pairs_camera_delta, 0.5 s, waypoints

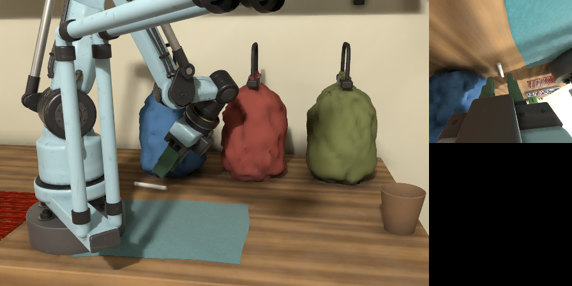R -100 49 943, -54 71 45, -40 25 -88, 30. Camera 1234, -1 -96 -27

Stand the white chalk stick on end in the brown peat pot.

position x=-8 y=+32 z=+11 rotation rx=+0.0 ry=-0.1 rz=-0.1 grip=-8
